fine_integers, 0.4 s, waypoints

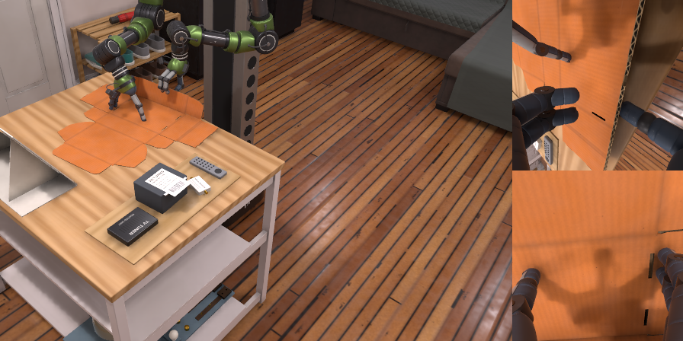R 512 27 17, 0 -1 -100, 14 -99 1, 126, tips 0 -75 145, 12 74 146, -12 74 146. L 378 106 66, 60 9 -80, -79 -13 -61, 39, tips 0 30 130, 12 -26 131, -12 -27 131. Base. Camera 1501 1351 1051, -63 -45 -63, -62 78 6
51212,2656,1663,31273,2248,40,12610,0,-7540,14517,1151,7389,14618,-1152,7441,14625,37777,10649,6601,-19694,16814,-5697,3908,0,2986,13014,1151,-2607,13057,-1151,-2657,13053,0,0,0

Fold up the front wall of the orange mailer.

51063,2506,683,31287,2310,52,11789,0,-7239,14640,1151,7102,14716,-1152,7048,14774,40691,10983,6991,-19762,16844,-5688,2064,0,2164,12791,1151,-2685,13041,-1151,-2629,13043,-5,22,-1
